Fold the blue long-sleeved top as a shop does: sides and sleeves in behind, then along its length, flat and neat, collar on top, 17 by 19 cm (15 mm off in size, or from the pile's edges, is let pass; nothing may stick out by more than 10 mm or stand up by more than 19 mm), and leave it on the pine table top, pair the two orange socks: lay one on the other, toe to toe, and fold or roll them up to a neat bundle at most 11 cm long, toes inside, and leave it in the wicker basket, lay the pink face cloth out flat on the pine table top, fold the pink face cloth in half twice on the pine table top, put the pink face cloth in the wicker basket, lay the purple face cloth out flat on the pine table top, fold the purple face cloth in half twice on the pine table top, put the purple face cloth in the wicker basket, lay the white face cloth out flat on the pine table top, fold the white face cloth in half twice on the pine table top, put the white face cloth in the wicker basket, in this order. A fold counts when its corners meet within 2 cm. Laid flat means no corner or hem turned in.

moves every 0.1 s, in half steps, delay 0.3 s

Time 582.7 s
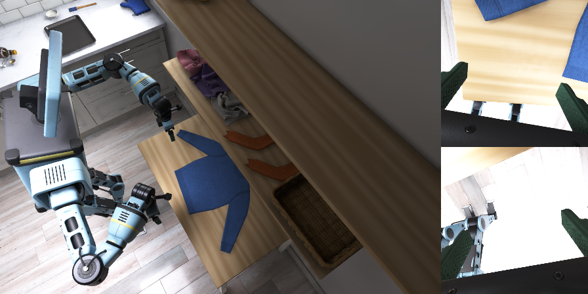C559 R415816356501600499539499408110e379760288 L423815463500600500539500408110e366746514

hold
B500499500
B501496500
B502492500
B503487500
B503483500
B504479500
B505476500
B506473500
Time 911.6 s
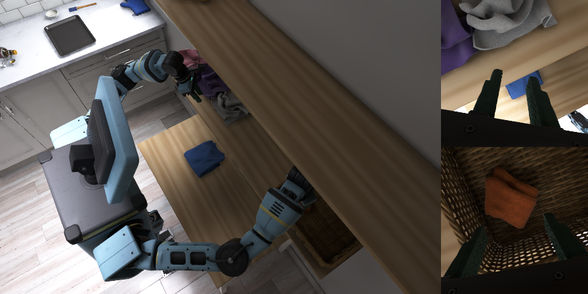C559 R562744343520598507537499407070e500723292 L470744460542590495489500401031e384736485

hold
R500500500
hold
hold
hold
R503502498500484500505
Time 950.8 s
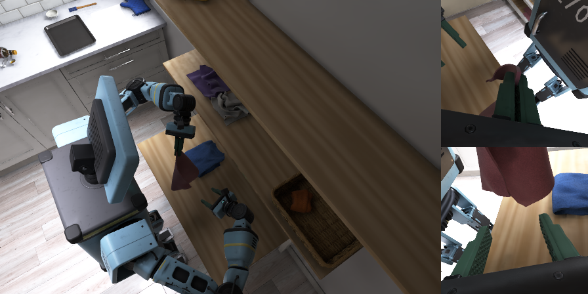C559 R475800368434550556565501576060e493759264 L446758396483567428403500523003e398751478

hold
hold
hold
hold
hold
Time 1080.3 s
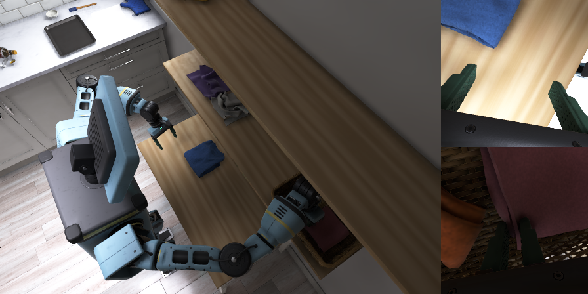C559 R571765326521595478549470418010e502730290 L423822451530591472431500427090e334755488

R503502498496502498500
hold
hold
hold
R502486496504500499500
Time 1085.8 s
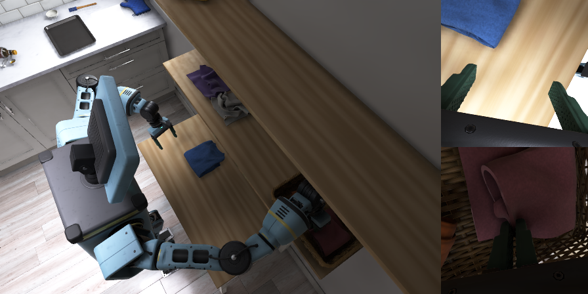C559 R576764320525593472547463420006e502730291 L423822451530591472431500427090e334755488

R498496504500500500504
R498490504
R498486504500500500504
R496482505
R495480506
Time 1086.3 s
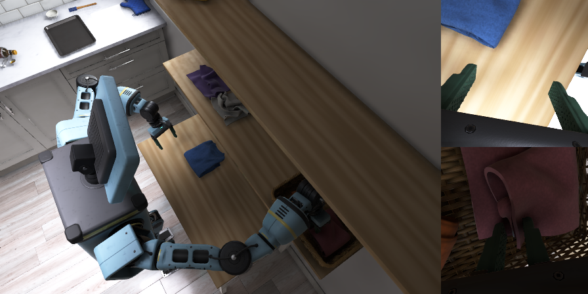C559 R576763320525593472547463420022e502729291 L423822451530591472431500427090e334755488

R494482509501500502500
R494484512504500502504
R494486512504500502500
R493488510504500502500
R495494506
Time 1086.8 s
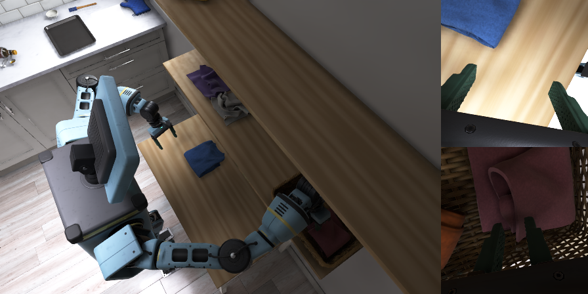C559 R575759322525593472547463420026e501727293 L423822451530591472431500427090e334755488

hold
hold
R500506490508500507503
R497512480514500512506
R497516475518500514500
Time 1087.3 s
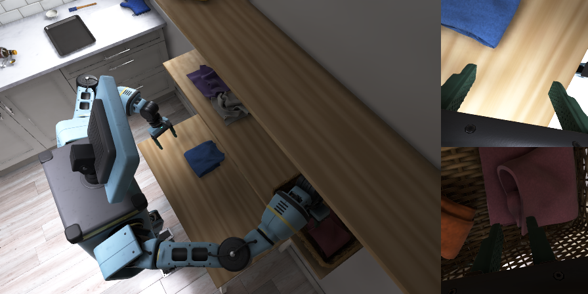C559 R573756324523594475548466419030e501726294 L423822451530591472431500427090e334755488

R496518478517498513500
R498520484510498507500
R500520493504500502500e498504487
R500522497
R500520497500500500493
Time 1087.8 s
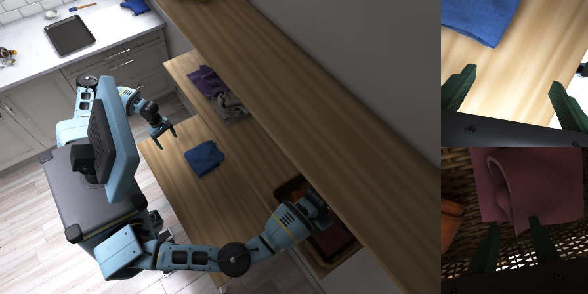C559 R573760319514598486551481416036e501728290 L423822451530591472431500427090e334755488

R502516496
R504504495497500500491
R502500496496500498500
R500502497496500498493
R502502496498500497500
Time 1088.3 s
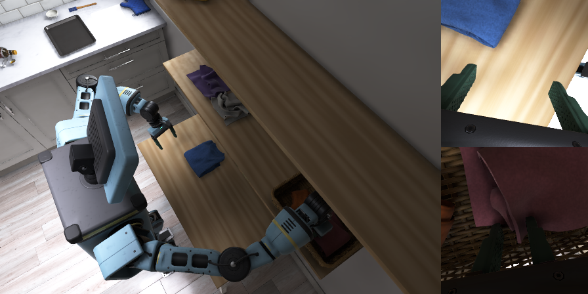C559 R573765318513598488551483416029e501730287 L423822451530591472431500427090e334754488

R502502496498500497494
R504502495496500498500
hold
R502500496497500500500
R502500496496500498500
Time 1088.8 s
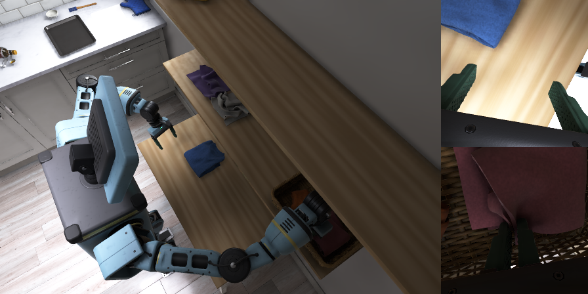C559 R573765317516598485551479417009e501730287 L423822451530591472431500427090e334754488

R503502498499500498495
R502502499
hold
hold
R503482498504500499500
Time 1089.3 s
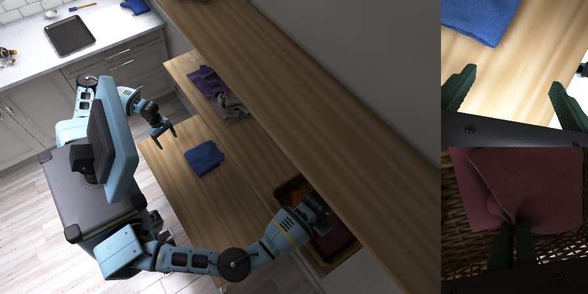C559 R574765316517597482551476417005e501730287 L423822451530591472431500427090e334754488

R506462495510500497500
R506454495514500495500
R508456494514500495500
R508456494514500492500
R507456492516498491500
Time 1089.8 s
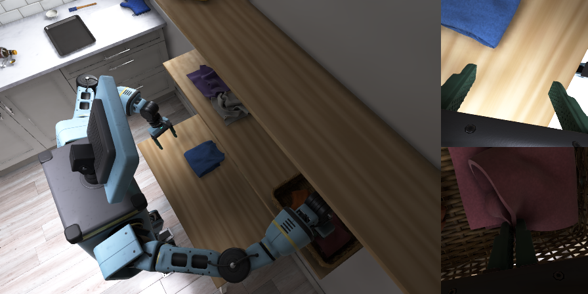C559 R575761316518598487551479416005e501729286 L423822451530591472431500427090e334754488

R507456490516498488500
R506456491518498487500
R503458488519498489500
R503460488517498490500
R501476492510500493500
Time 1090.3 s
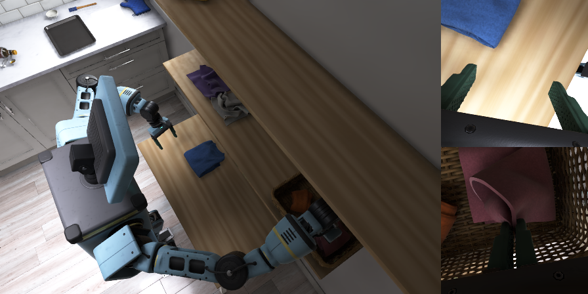C559 R577749314525597501550487415005e499725282 L423822451530591472431500427090e334754488

R500492497
hold
hold
hold
hold
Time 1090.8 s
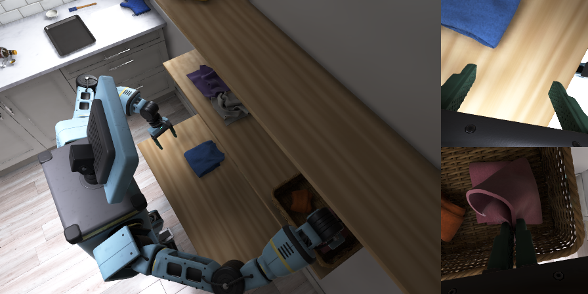C559 R577741311533594512550493414005e497725276 L423822451530591472431500427090e334754488

hold
R491476494510498493500e492494471
R481452487517496485500e480496445
R471444481518498484500
R470448482518498484500
R470456482517498485500
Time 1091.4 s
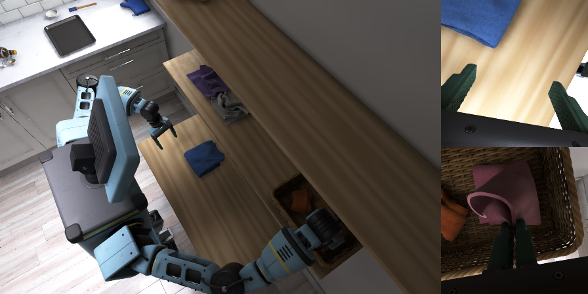C559 R576738311536592516551495414005e497724274 L423822451530591472431500427090e334755488

R466458480512498489500
R459458478506498495500
R452458475
R448464473500500503500
R447468474
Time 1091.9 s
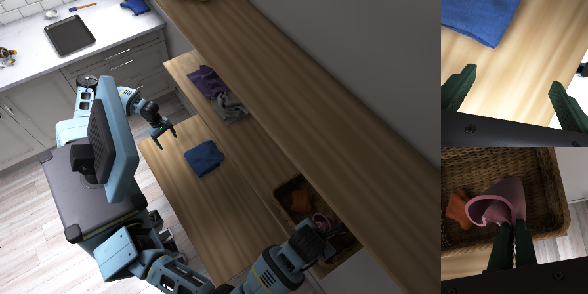C559 R567724305547584528552499415005e490726259 L423822451530591472431500427090e334755488

R445474476498500504500
R442480475498498504500
R437492479496500508500
R430502482495500511500e482502476
R420512489493500515500e478504474
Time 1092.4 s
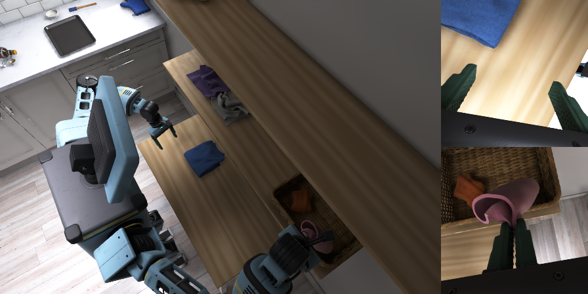C559 R553715298546585528553500415005e486725252 L423822451530591472431500427090e334754488

R413518496492500516500e480506475
R411520508491500514500e476496473
R419528517492500516500e475488476
R430528526493498515500e484488485
R444528536493498515500e496488498
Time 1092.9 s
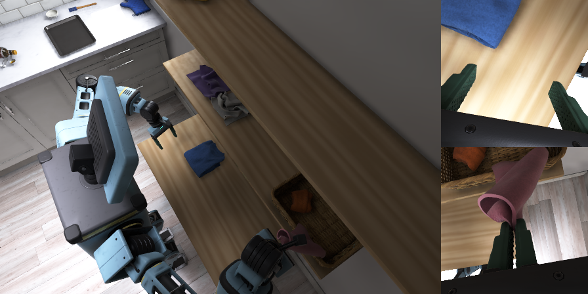C559 R531718295537590522552500415005e480727245 L423822451530591472431500427090e334754488

R451538545493500515500e505494506
R455538550495500511500e507492510
R456544552495500511500
R454550553495500511500
R454554559494498509500
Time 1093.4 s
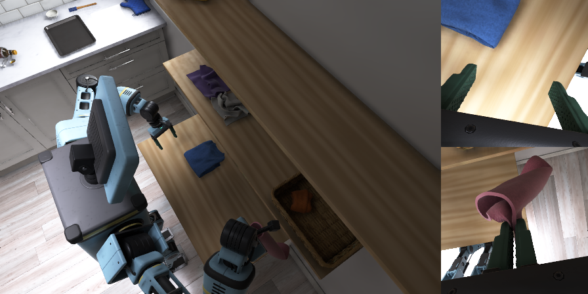C559 R514726304526595516552500415005e477724242 L423822451530591472431500427090e334755488

R453558561496498508500
R452560563497500510500
R451560565495500511500e520480530
R451558565495500511500e523478538
R451554565497500510500
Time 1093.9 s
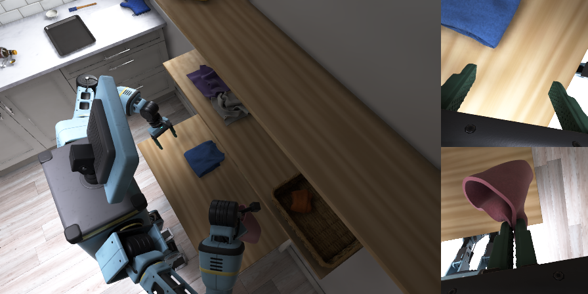C559 R502741320518598510553499415005e480723246 L423822451530591472431500427090e334754488

R450552567497500510500
R452550567495500511500
R452546567496498508500
R452542567498498507500e526478573
R452538567499500506500e523478575
